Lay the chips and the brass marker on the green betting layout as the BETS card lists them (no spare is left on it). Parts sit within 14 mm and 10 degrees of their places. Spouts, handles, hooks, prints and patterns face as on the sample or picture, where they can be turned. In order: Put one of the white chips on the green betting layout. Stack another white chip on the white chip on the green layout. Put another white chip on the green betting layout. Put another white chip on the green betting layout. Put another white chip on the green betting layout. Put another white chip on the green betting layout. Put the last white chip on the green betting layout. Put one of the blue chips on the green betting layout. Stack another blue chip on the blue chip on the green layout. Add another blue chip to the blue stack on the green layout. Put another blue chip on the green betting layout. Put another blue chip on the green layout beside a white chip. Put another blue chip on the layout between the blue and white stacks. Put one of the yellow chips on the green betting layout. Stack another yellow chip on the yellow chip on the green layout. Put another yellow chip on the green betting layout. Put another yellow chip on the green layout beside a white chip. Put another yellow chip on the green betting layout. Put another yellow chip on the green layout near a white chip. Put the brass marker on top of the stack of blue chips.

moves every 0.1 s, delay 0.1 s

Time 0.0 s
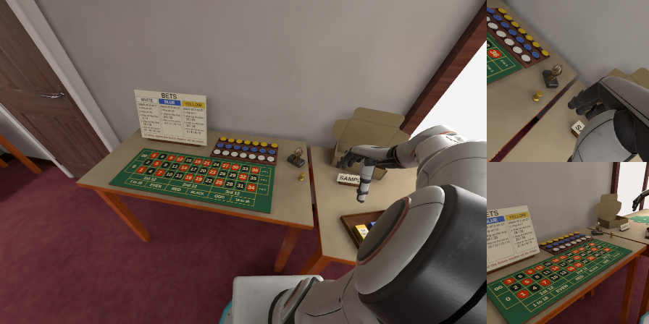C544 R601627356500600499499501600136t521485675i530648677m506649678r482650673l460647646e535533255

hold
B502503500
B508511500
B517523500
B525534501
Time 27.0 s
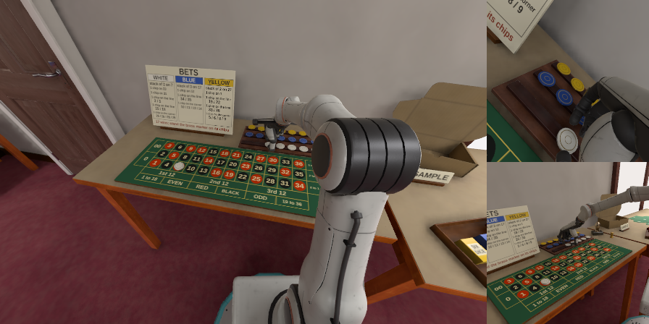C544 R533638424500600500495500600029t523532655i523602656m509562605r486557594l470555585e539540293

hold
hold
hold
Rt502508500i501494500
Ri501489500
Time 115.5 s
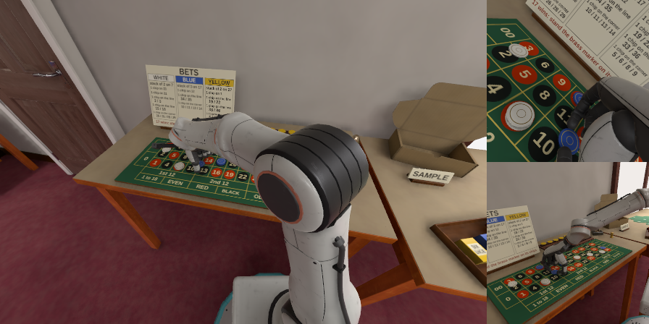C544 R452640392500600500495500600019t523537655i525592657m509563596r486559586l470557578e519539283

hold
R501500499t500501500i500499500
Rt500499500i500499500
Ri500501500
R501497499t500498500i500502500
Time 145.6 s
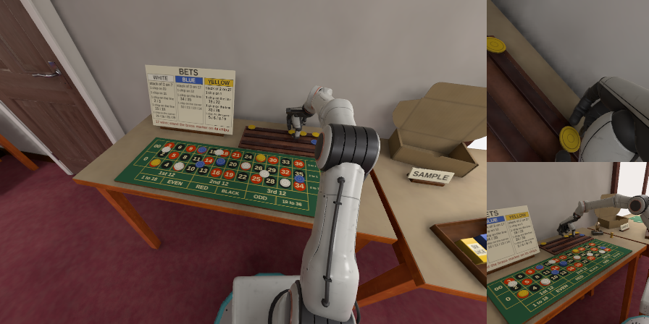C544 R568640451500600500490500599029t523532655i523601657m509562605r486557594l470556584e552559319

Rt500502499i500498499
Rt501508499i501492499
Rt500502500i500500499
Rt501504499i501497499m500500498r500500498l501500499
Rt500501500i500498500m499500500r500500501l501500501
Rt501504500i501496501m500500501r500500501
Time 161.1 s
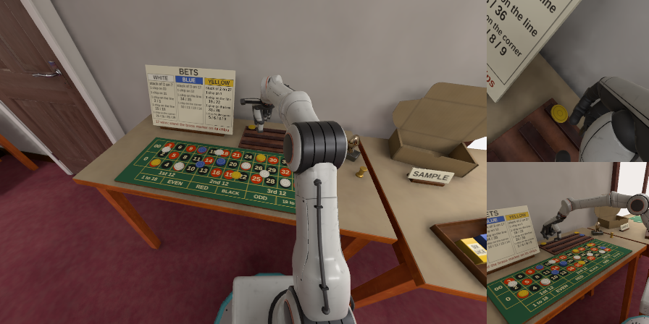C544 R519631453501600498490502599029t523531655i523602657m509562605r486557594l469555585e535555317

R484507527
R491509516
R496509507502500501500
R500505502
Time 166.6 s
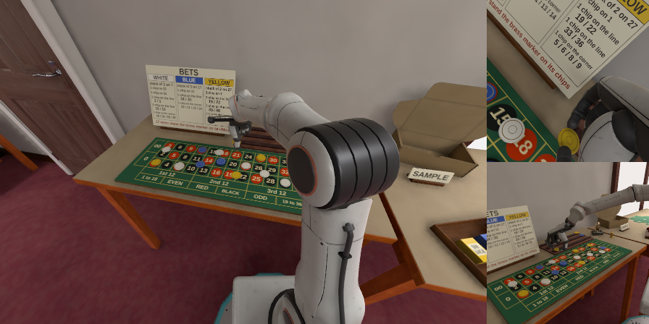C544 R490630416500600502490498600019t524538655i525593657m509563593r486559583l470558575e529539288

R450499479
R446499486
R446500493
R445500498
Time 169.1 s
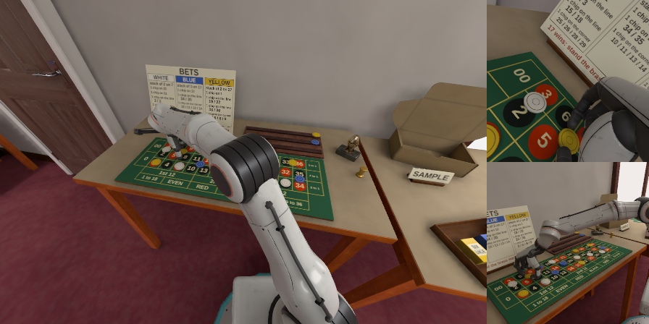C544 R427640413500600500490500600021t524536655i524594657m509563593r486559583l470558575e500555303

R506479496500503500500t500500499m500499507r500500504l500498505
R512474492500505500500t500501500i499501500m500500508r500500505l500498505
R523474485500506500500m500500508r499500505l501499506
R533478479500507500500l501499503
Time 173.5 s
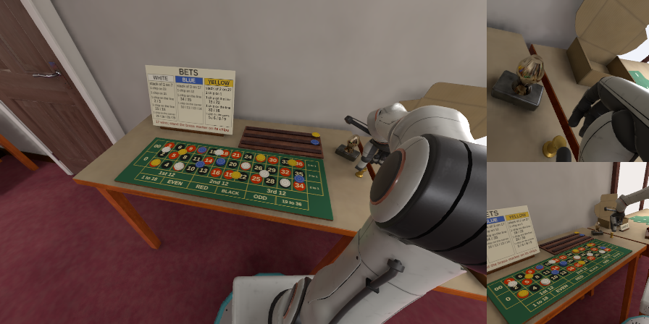C544 R628629376500600500589500547022t524536655i524597657m509562605r486557593l470555585e547535272

hold
hold
R499499500
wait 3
R499504498
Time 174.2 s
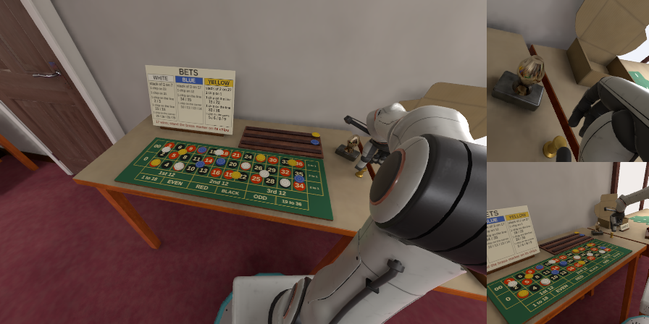C544 R628629376500600500588500547022t524536655i524597657m509562605r486557593l470555585e547535272

R498510497
R499515497
R500516498
R500516499
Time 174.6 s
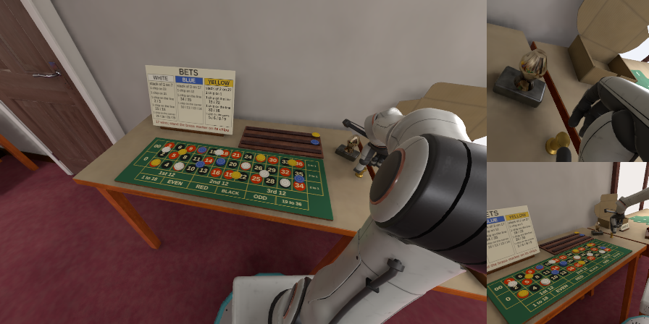C544 R627633375500600500588500547022t524536655i524597657m509562605r486557593l470555585e547535272

R499514500
R499510500
R500506499
R500503499
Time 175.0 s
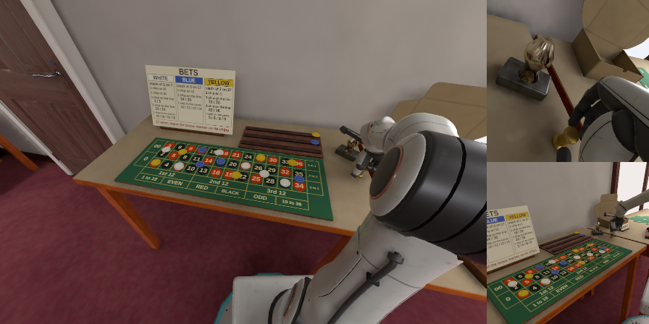C544 R627639375500600500588500547022t524536655i524597657m509562605r486557593l470555585e548535274

hold
hold
Rt500503500i500497500
Rt501505500i501494500
Rt500505500
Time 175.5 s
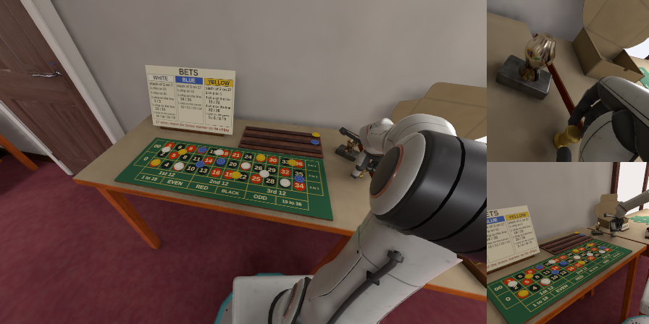C544 R627640375500600500588500547020t524537655i524595657m509562605r486557593l470555585e548535274

Ri501494500
Ri501494500
Rt500502500i500494500
Rt500503500i500494500
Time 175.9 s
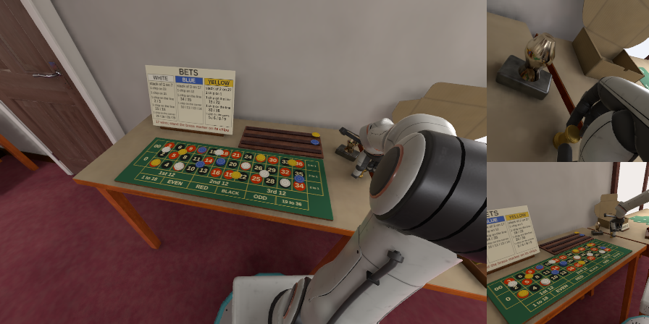C544 R627640375500600500588500547012t524542655i525588657m509562605r486557593l470555585e548535274

Rt500504500i500494500
Rt500504500i501494500
Rt500504499i501494499
Rt500501499i500498499
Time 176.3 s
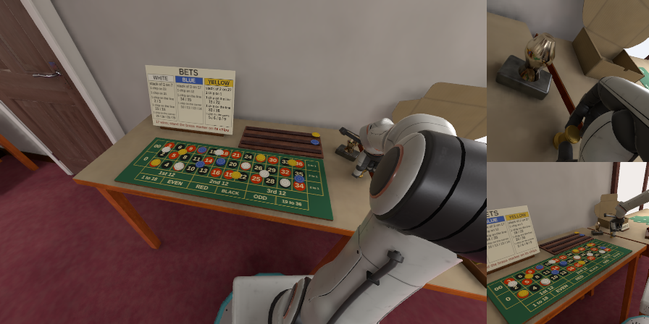C544 R627640375500600500588500547005t524545655i526582658m509562605r486557593l470555585e548535274

Rt501503498i501497497m500500497r500500498l501501497
Rt501505497i501495496m500499495r500500496l501501496
R500494499i501495497r500500496
R499487499t500506498i500494498m500500495r500500496l501501496
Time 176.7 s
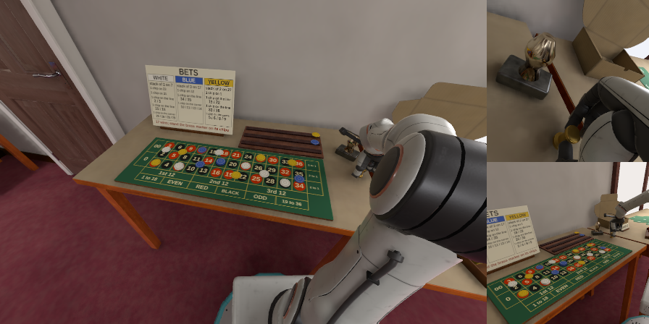C544 R627640375500600500588500547004t525546654i526581656m509561601r486557590l470556582e548535274

R494479498500498500500i501494498m500500495r500500496
R487474497500496500500r500501496l501501497
R474475494500494500500m500500496r500501496l500501497
R460480491500493500500m500500496r500501496l500500497
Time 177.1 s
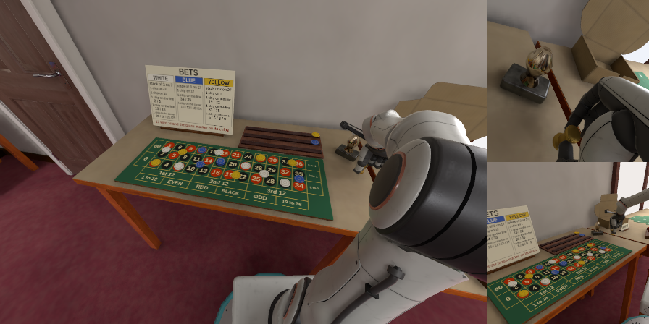C544 R624631374500600501587499550004t524546654i526581657m509561596r486558586l470557578e546534270

R450488489499492500500m500500496r500501496l500501497
R447494490499491501500m500501496r500501496l500501497
R445498492500491501500
R444499493500491501500m500502498r499502498l500501498
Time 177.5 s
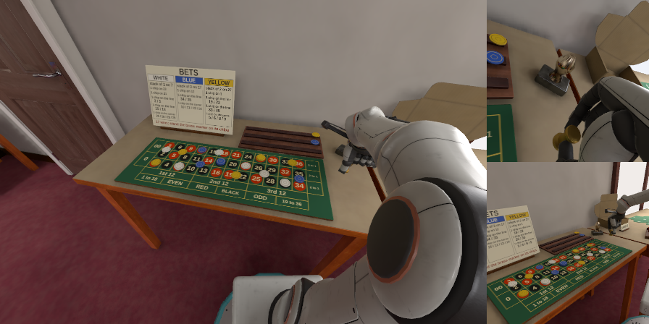C544 R602627370501600500580499560004t524546654i526581657m509562591r486559581l469559574e538533257

R443500494499491502500
R443501496499491502500
R443501498499491502500
R443500500500491502500
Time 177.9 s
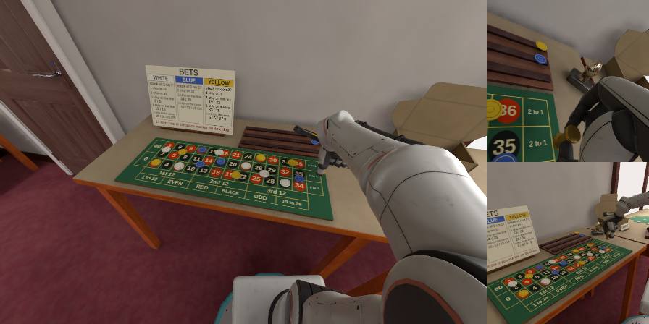C544 R578627368502600500571499570005t524546654i526581657m509564589r486560580l469560572e535534245

R444500502500491502500
R443500504499491502500
R443500506499491502500
R444500508500491502500
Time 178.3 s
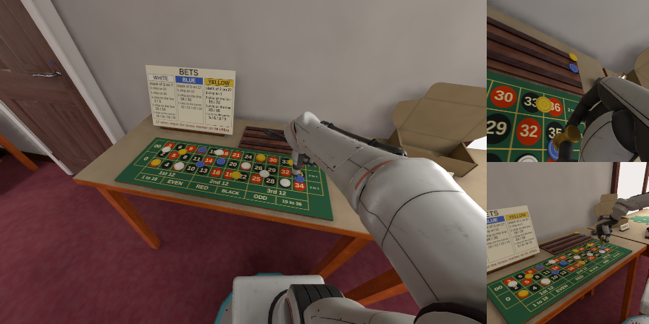C544 R554627370502600500562499579005t524546654i526581657m509564589r486560580l469560572e538535240

R445500509500491502500
R445500510499491502500
R444500513499491502500
R445500515500491502500
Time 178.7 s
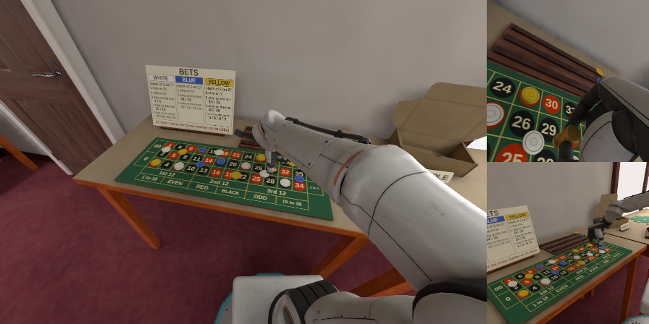C544 R530627374501600500551499586005t524546654i526581657m509564589r486560580l469560572e541534245

R446499516500491502500
R446499517500491502500
R447500519500491501500
R448500521500491501500
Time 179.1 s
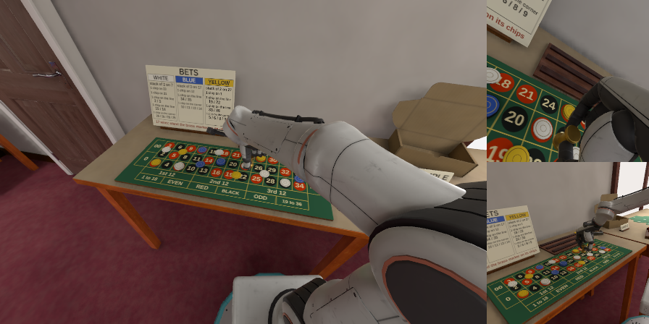C544 R507627381501600500539500592005t524546654i526581657m509564589r486560580l469560572e539533256

R450501522501491502500
R454502521501492502500
R460504519501493502500
R468506516500494502500
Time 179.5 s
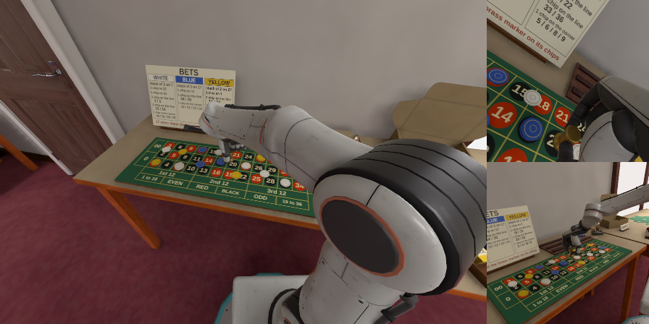C544 R486628390501600500528500596005t524546654i526581657m509564589r486560580l469560572e532534269

R478509512501495501500
R486510508501497501500
R493509504501498501500t502506498
R499506501
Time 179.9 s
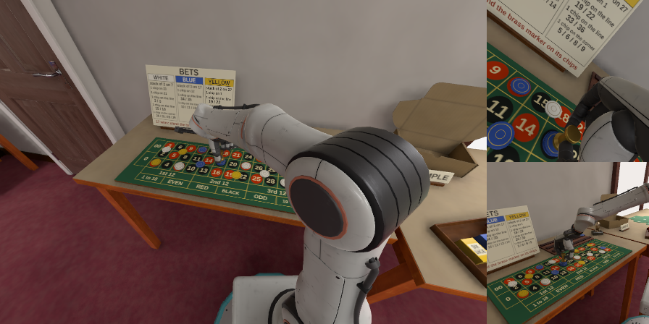C544 R477632395501600499522500598005t524546654i526581657m509564589r486560580l469560572e527536277

R501503500
hold
R501499499500500501500
hold
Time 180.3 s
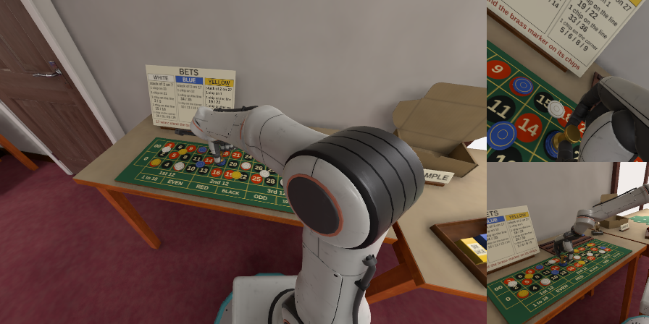C544 R477633395501600500521500598005t525546654i526581657m509564589r486560580l469560572e526536278

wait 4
R502498499
hold
hold
R501499500
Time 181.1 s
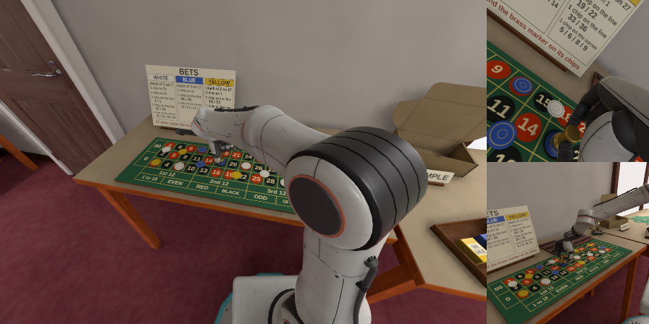C544 R477633395500600500521500598005t525546654i526581657m509564589r486560580l469560572e527536277

hold
R501499499
hold
R500500499
R500501499
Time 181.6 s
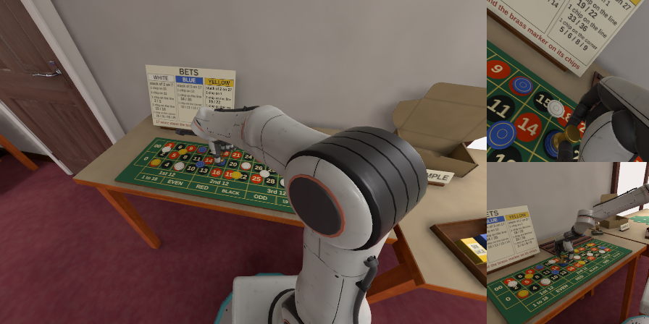C544 R477633395500600500521500598005t525546654i526581657m509564589r486560580l469560572e527536277

R501502499
R501502499
R501502499
R501498499
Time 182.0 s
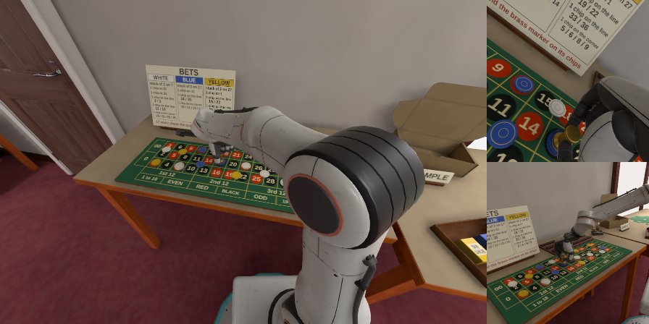C544 R477635395500600500521500598005t525546654i526581657m509564589r486560580l469560572e526536278

hold
hold
hold
hold
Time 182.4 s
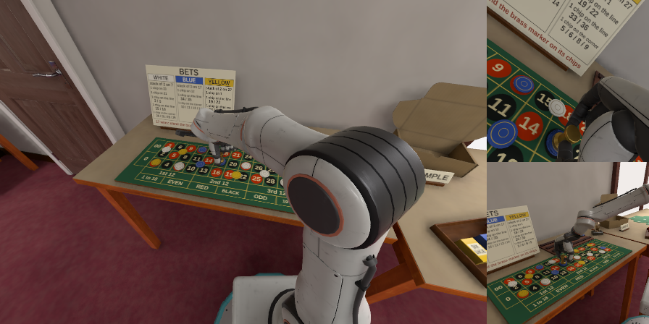C544 R477634395500600500521500598005t525546654i526581657m509564589r486560580l469560572e526536278

hold
R501499499t500504499i501496498
Rt500501499i500498499
Rt500499500i500501500
Rt500499500
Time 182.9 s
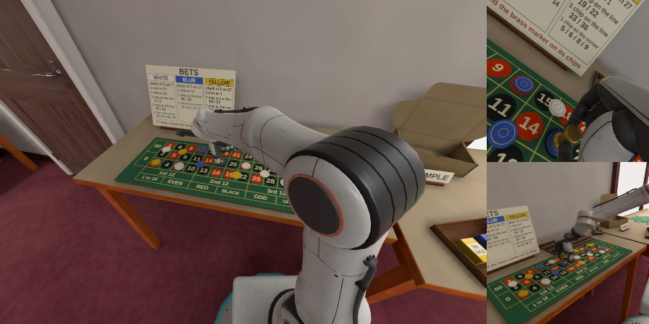C544 R477634395500600500521500598006t525545655i526581657m509564589r486560580l469560572e526536278

Rt500499500i500502500
Rt500498500i499503500
Rt500494500i499508500m500499502r500499502l500499502
Rt499490500i498513499m500499508r501496504
Rt499491501i499512499m500499508r500498508l501497507
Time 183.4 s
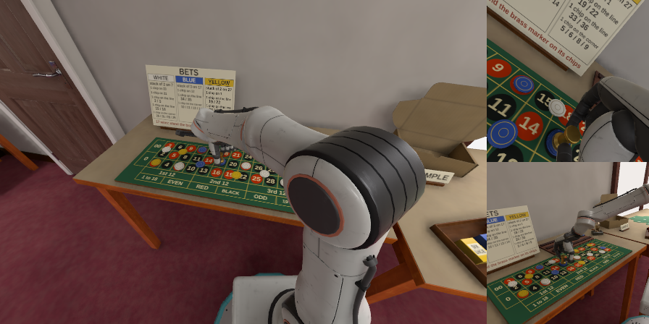C544 R477634395500600500521500598014t525540655i525588657m509563590r486560581l469559573e526536278

Rt499497500m500500509r500499506l502496506
Ri500502500m499500508r500500504l501498507
Rm499500507r500500503l501499505
Rt500501500r500500503l500501504
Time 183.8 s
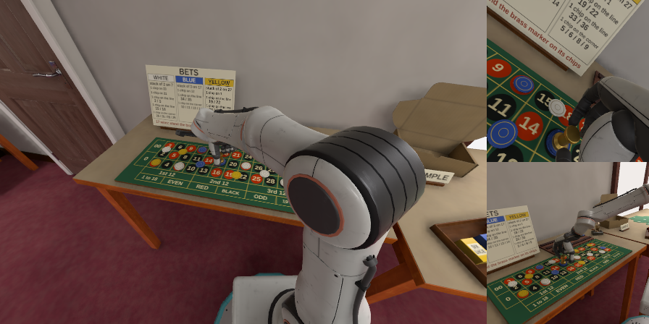C544 R477634395500600500521500598024t524535655i524597656m509562603r486557588l470555581e526536278

R501495499r500500503l500500502
R501489499r500500503l500500501
R501480499r500500503
R502473499l501500501
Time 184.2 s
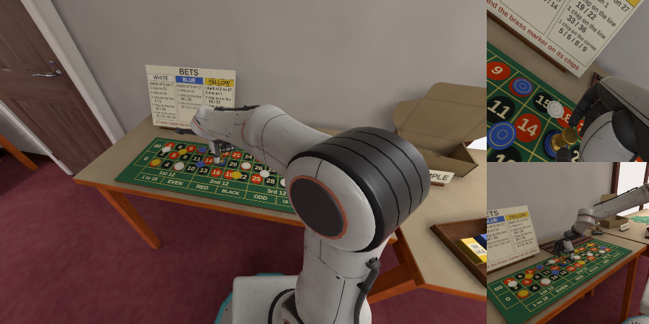C544 R477631395500600500521500598023t524536655i524597656m508562605r486557592l469555584e527536277

R502465498
R503458497
R506454492
R510454486
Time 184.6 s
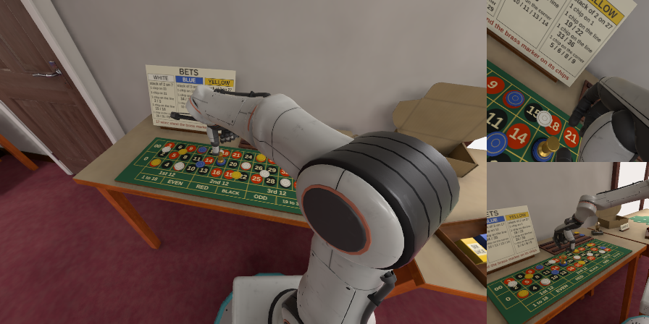C544 R478616394500600500521500598023t524536655i524597656m508562605r486557594l470555585e529535273

R515461477
R520468470
R524480464
R527490460
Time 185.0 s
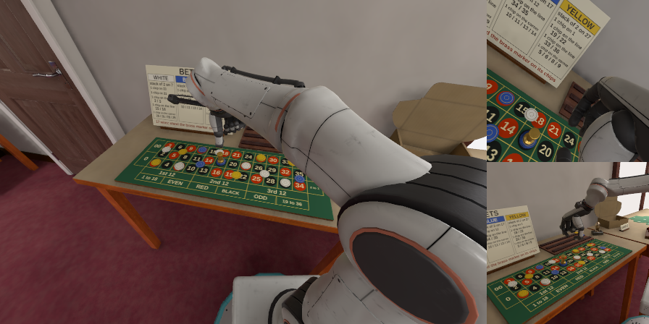C544 R484600384499600501521499598023t524536655i524597656m508562605r486557594l470555585e536533263

R527497459
R525500462
R522501468
R518501474
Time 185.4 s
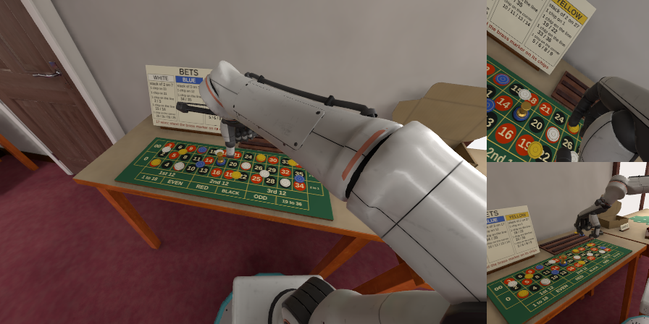C544 R495598367499600501521499598023t524536655i524597656m508562605r486557594l470555585e546534246

R512501482
R508500489
R504501494
R502500498
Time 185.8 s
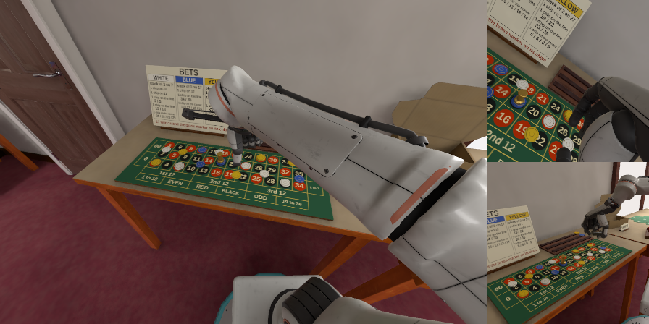C544 R499598360499600501521500598023t524536655i524597656m508562605r486557594l470555585e551536238

hold
hold
hold
hold
R500500500
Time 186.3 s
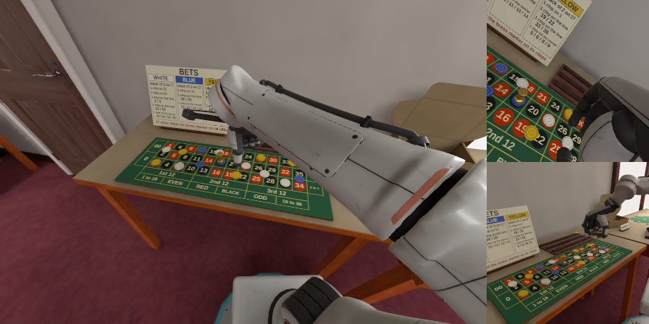C544 R499598360500600500521500598023t524536655i524597656m508562605r486557594l470555585e551536238

R500500501
hold
hold
hold
hold
